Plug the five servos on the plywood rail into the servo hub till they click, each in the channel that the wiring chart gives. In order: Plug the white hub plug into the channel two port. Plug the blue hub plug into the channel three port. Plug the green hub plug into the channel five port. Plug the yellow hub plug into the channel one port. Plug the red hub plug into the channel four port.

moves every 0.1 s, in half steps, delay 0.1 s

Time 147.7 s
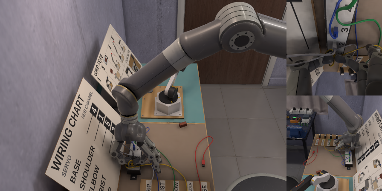C541 R480711394501593464600497494001t500486657i530597676m500510660r470594676e557584407

hold
Rr500501500
Rt500510494i500507496m500483489r500508496
Rt500502498i500519488m500496496r500519489
Rt500495501i500520487m500506500r500522487
Rt500494501i500516489m500508500r500521486
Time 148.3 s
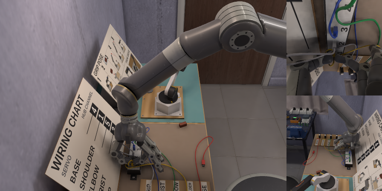C541 R481711394501593464600497494004t500484657i530612667m500512659r470611668e557584407

Ri500513490m500508501r500514489
Rt500496501m500505501
Rm500501500
R499496503t500497501
R498478501
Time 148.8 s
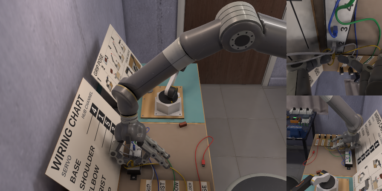C541 R481710393501593464600497494016t500479658i530625657m500519660r470625657e557584407

R498458501t500499500
R503438501t500501500
R510428502t500502500
R540444506499500498500t500502500
R572472509498502496500
